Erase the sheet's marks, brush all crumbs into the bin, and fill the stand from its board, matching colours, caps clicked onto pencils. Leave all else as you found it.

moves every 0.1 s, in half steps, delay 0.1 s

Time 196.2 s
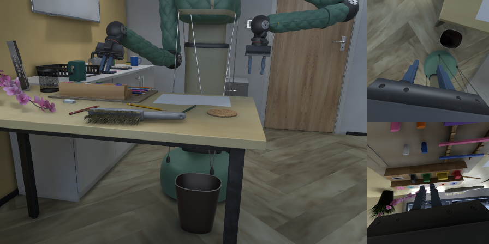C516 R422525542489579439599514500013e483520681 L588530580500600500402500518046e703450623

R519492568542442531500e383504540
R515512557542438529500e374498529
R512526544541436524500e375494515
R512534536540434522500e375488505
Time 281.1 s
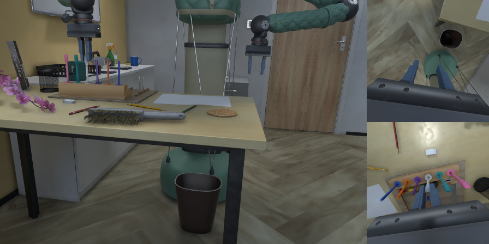C516 R409515518500600499402500517012e356437631 L588530580500600500402500518046e703450623

R498502508e501496496
R500490510498500500500
R499484512494500501500
R501472513491500502500
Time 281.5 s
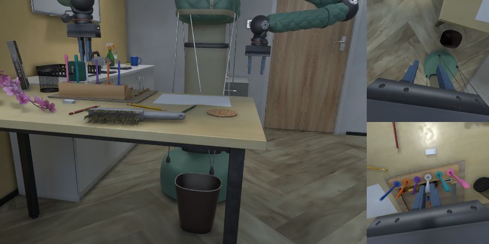C516 R409514519500600497402500517012e355436633 L588530580500600500402500518046e704450623

R502460511
R501456506
R501464502502500500500
R501476502
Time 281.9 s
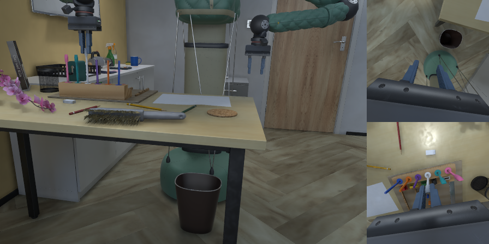C516 R409507520499600495402500517012e353433635 L588530581500600500402500518046e704450623

hold
hold
R500498502
hold
R500506502
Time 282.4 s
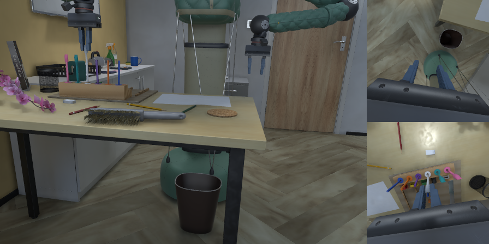C516 R409506520499600496402500517012e353433635 L588530580500600500402500518046e704450623

R502524500
R502538500
R500540502
R498524501500500500511
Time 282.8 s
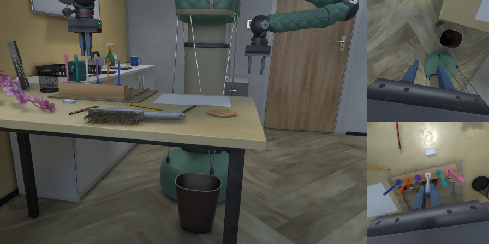C516 R409512520499600495402500517012e354435634 L588530580500600500402500518046e704450623

R500510502
hold
hold
hold
hold
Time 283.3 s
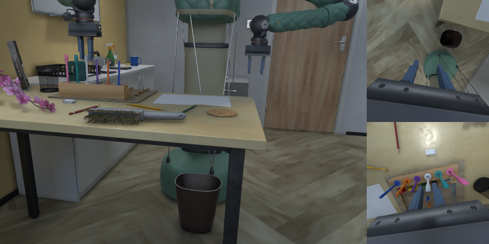C516 R409514520499600495401500517023e354436634 L588530580500600500402500518046e704450623

R504488526
R509480556500500500503e481482526
R512476587
R514478604
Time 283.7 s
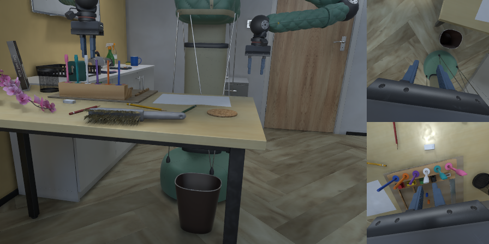C516 R410512527499600495402500517026e352434638 L588530580500600500402500518046e704450623

R514486612
R512494612502500499500
R512516606504500499500
R509538599
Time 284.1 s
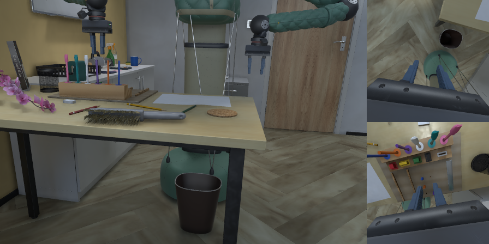C516 R413511552499600496402500517026e345428656 L588530581500600500402500518046e704450623

R510562587504500499500
R507578580e497508530
R507588572504500499500
R504586561
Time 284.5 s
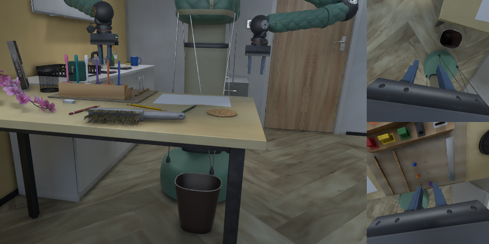C516 R415526568500600499402500517026e344429664 L588530580500600500402500518046e704450623

R504580544
R504566526
R502538511
hold
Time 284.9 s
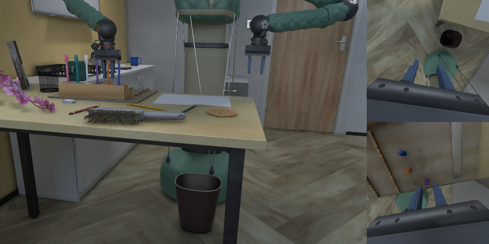C516 R415540574500600499402500517026e345433666 L588530580500600500402500518046e704450623

R502498500500500500500
hold
hold
hold
R502514500
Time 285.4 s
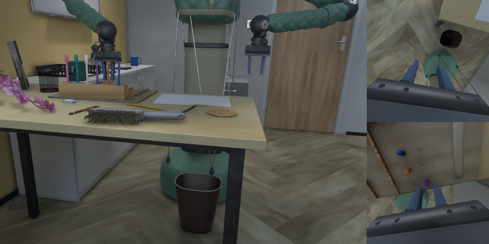C516 R416540574500600499402500517026e345434665 L588530580500600500402500518046e704450623

R504532499
R506538499
R502530500
R501516502
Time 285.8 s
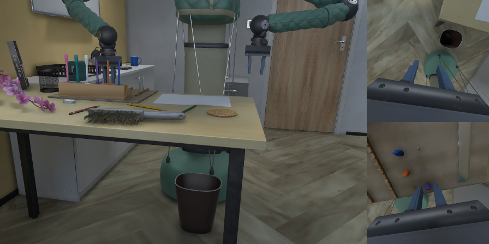C516 R416547574500600500402500517026e347437664 L588530580500600500402500518046e704450623

R500504502500500500500
hold
R501496502500500500474
R502496500
hold
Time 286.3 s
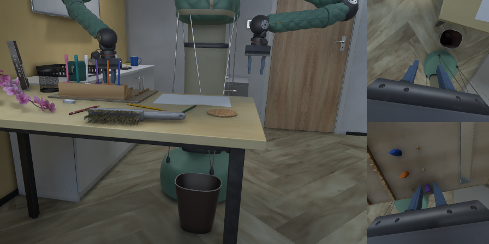C516 R416548574500600500402500517025e347438664 L588530580500600500402500518046e704450623

hold
hold
hold
R500472500
R501446494496500501500
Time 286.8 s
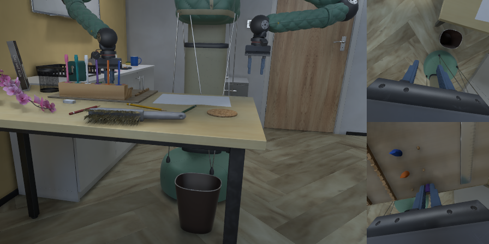C516 R416548574500600500402500517012e347437664 L588530580500600500402500518046e704450623

R506426468481500504500
R509428445466500506500e492478500
R512432427455500508500
R511438420453500507500
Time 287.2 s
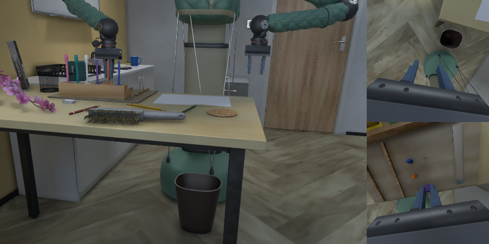C516 R417534565497599484402500517012e345432665 L588530580500600500402500518046e704450623

R511442418451500509500
R511440418449500508500
R513438419449500508500
R511438420451500509500
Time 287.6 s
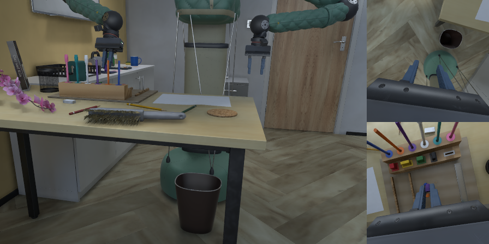C516 R419522548491587451402500518012e346435665 L588530580500600500402500518046e703450623

R510440414451500509500
R507444409455500508500e518534476
R501462418470500505500e519528465
R496480433485500503500e515520463
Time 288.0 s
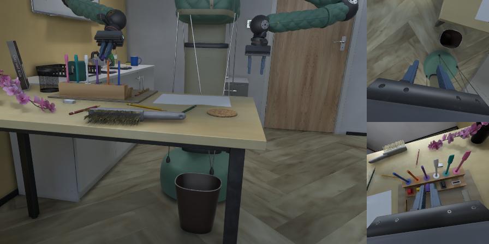C516 R421511531487567427402500517012e349440662 L588530580500600500402500518046e703450623

R495494462
R497496487
hold
hold
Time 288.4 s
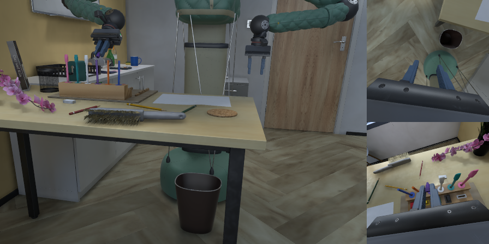C516 R420510523487564425402500517012e349442659 L588530580500600500402500518046e704450623

R501498504
hold
hold
R501500502
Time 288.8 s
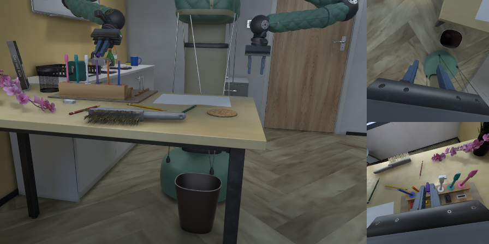C516 R420510524487564425402500517012e349442659 L588530580500600500402500518046e704450623

hold
hold
hold
R500502500
R502508499
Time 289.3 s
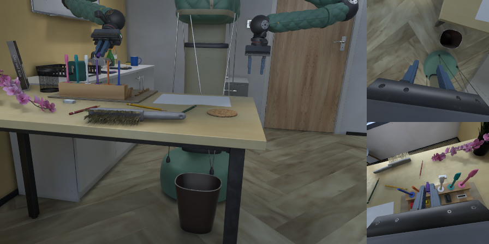C516 R420510524487564425402500517012e350442659 L588530580500600500402500518046e704450623

R501508496
R501504494
R498500491
R497498489
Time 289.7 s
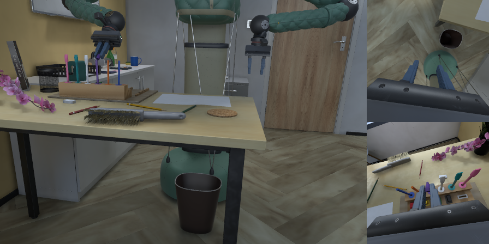C516 R420512523487564425402500517012e350443658 L588530580500600500402500518046e704450623

R495496486
R496496485
R496496485
R495498486502500500500
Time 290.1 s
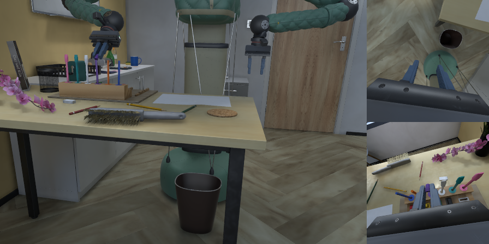C516 R419512519487564425402500517012e351444656 L588530580500600500402500518046e704450623

R498498491515500497500
R499496496530500495500
R501494496539500493500
R501496496541500493500
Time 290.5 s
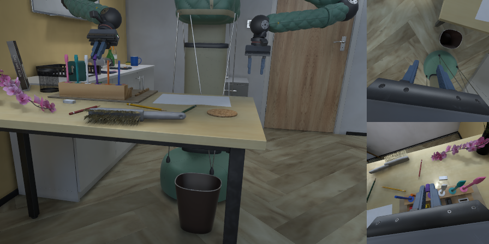C516 R419512517488574434402500517012e351441650 L588530580500600500402500518046e704450623

R501496496541500493500e508478440
R501496496541500493500
R500494498541500493500
R500496498543500492500
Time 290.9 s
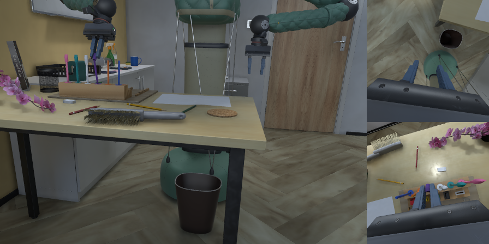C516 R418512516492590458402500518012e352437640 L588530580500600500402500518046e704450623

R500496498541500493500
R500496498541500493500
R500498498541500493500
R501498496537500492500
